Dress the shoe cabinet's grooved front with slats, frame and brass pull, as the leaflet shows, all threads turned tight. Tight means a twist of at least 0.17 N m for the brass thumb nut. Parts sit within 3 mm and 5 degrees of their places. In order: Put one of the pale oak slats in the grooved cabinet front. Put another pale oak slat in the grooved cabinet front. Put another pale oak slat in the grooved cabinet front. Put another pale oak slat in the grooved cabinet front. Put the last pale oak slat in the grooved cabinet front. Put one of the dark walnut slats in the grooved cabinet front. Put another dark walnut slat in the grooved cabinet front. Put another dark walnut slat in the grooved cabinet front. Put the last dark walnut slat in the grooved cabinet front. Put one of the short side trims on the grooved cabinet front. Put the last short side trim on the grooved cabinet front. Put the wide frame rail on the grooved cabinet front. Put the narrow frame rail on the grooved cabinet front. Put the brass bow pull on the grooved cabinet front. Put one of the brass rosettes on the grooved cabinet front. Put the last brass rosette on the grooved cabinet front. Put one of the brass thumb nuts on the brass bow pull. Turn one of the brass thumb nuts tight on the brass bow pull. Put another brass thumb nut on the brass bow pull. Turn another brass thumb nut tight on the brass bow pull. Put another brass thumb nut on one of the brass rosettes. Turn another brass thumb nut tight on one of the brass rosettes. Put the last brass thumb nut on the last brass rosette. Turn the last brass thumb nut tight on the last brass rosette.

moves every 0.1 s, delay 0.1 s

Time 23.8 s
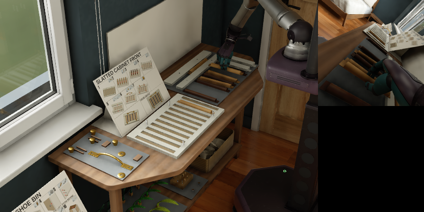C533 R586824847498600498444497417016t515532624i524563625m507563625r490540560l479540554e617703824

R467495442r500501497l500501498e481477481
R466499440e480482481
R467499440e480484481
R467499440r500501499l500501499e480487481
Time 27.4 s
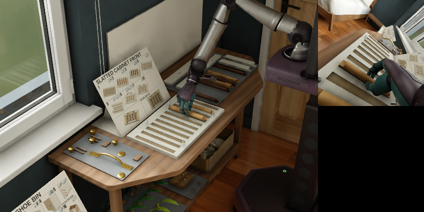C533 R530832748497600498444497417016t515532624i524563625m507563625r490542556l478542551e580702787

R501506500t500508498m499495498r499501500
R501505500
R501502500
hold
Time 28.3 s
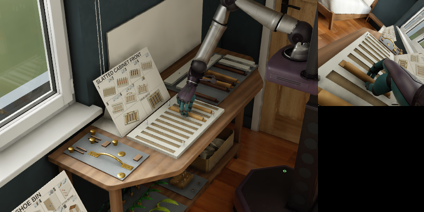C533 R529833748497600499445497417018t516531624i524564625m506563625r490543556l478542551e580703787

R504488503
R506478508t500498500
R515476524t500495500i500503500m500503500r500500503l500499501e515477511
R524480540500501500500r500499504l500498503e521479521
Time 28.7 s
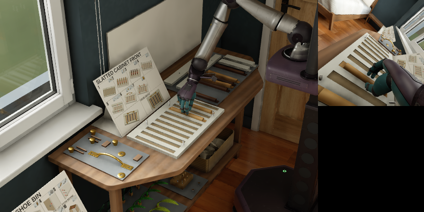C533 R531828750496600498445497416022t515529624i524565625m506565625r490543556l478542551e582698788

R532489554m500503500r500498507l501498506e525485529
R535495559r500499504l501499503e525491530
R536498561499501500500i500501500r500500503l501498503
R536499561r500500502l501499503
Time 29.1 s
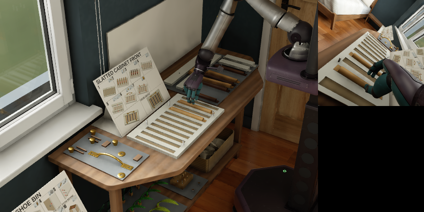C533 R541825769496600498444497417027t515525624i524568625m506568625r490541562l478540556e591694798

R537500562499501499500l501499504
R537500562500501499500r500500502e522498522
R536500562r500500501e522500522
R536499562r500499501e522502522
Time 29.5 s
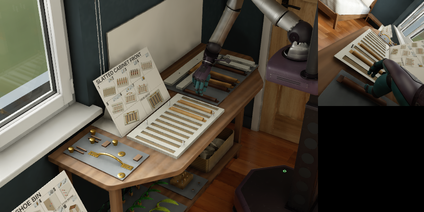C533 R555825793497600498443496418028t515525624i524568625m506568625r490541565l479539559e599693806

R536499562500501499500e520504520
R537500561r500499501e520506520
R536500561
R537500561500501500500
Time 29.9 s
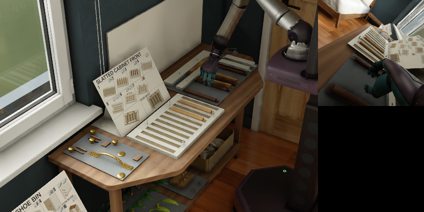C533 R565825811497600498442496418028t515525624i524568625m506568625r490540566l479539560e606694813

R537500561
R537500561e520515520
R535500560500501499500e521517520
R533501557
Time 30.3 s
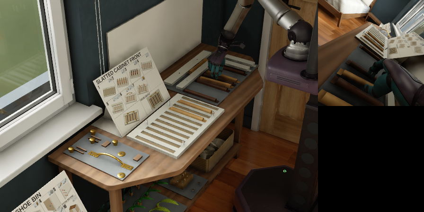C533 R577825831497600497442496419028t515525624i524568625m506568625r490540566l479539560e613698820

R527507544
R519512529
R510512514500500500500
hold
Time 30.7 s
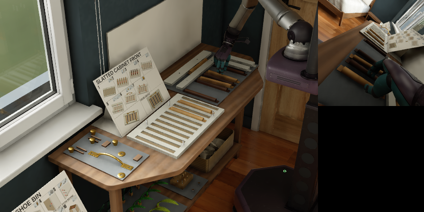C533 R584829844498600497441496419028t515525624i524568625m506568625r490540566l479539560e617705824

R501502501
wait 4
R500499499
R499499498
hold
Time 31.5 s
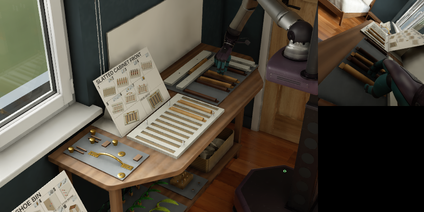C533 R584829844498600497441496419028t515525624i524568625m506568625r490540566l479539560e617706824

hold
hold
hold
R501505500
R502511500
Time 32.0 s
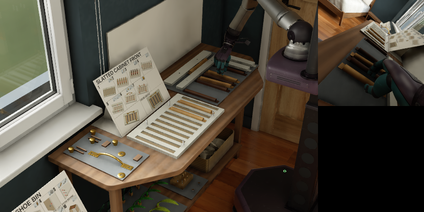C533 R584829844498600497441496419028t515525624i524568625m506568625r490540566l479539560e617706824

R502516500
R502515500
R503510502
R504505504
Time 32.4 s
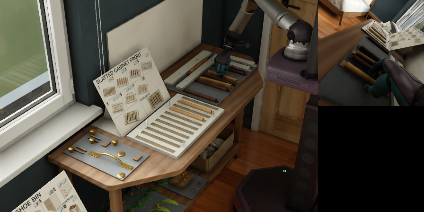C533 R585835844498600497441496419028t515525624i524568625m506568625r490540566l479539560e616710825

hold
hold
R501499500
hold
hold
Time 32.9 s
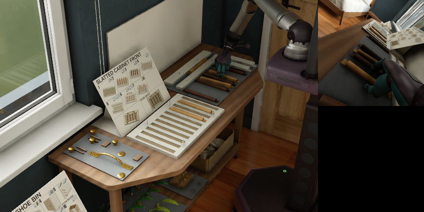C533 R585835845498600497441496419028t515525624i524569625m506568625r490540566l479539560e617711826

R499499498500502500500t500502500
R498499496500504500500t500506499i500498500m500498500r500500498l500501498
R498500496500504500500t500501500i500500501m501500500r501500500l500501500
Rt500505499i500498500m500498500r500500499l500500499
Rt500499500i500499500m501500500r500500501l500500501
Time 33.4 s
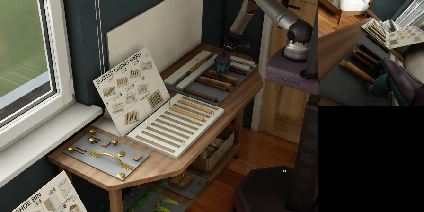C533 R585835844498600497438496422024t515529624i524568626m506567625r490540565l479539559e617711825

Rt500505499i500497499m500497499r500500499l500500499
Rt500499500i500499500m500499500r500500501l500500501
Rt500504499i500497499m500498499r500500499l500500499
Rt500505499i499497499m500498499r500500497l501500497
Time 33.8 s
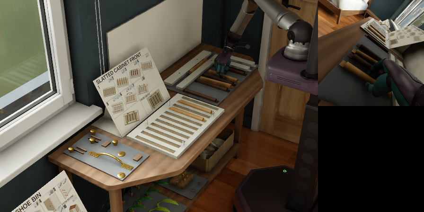C533 R585835844498600497438496422020t515531623i524566625m506565624r490540565l478539559e617711825

Ri499497499r500500497l501501497
Rt500495501i500502501m500497501r500500502l500500502
Rt500499501i500501501m500501501r500500503l500500503
Rt500504499i500498500m500499500r500501500l500500501
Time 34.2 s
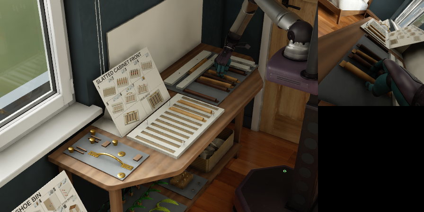C533 R585835844498600497438496422020t515530624i523566625m506564625r490540565l479539559e617711825

Rt500508498i500496499m500498499r500500497l501500497
R500497499i500496499r500500497l501500497
R500489499m500496499r500500497
R499478497t501505499r500500497l500500498e502481496
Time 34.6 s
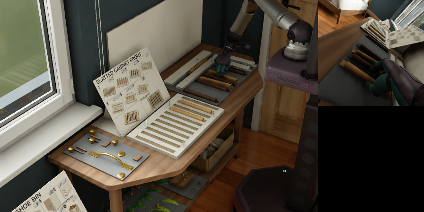C533 R585835844498600497438496422017t515533623i524564625m507564625r490540562l479539556e617710825

R493469487l500500498e500470491
R486466474r500500497l500500498
R477474459t500506499l500501498
R471485449500499500500
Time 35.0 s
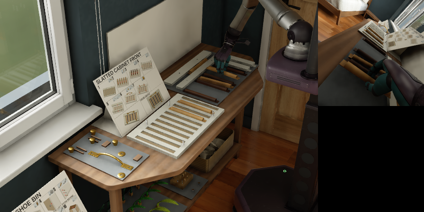C533 R582826840498600497438496422016t516532624i524564625m507563625r490540559l479540554e616699821

R468495444r500501498l500501498e481483481
R466499442500498500500e481487482
R466499441e481489482
R466499441t501507498i499496499r499501499l500501499e480490481
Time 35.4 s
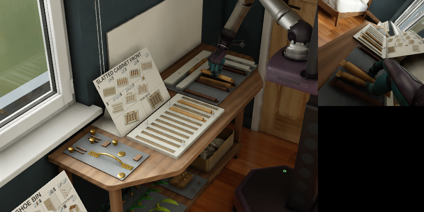C533 R571824821498600497439497421016t515532624i524564625m507564625r491541557l479541552e609694815

R467499441500499500500e479493481
R467499442e479495481
R467499441500499500500r500502499e479497480
R467499442500499500500e479499480
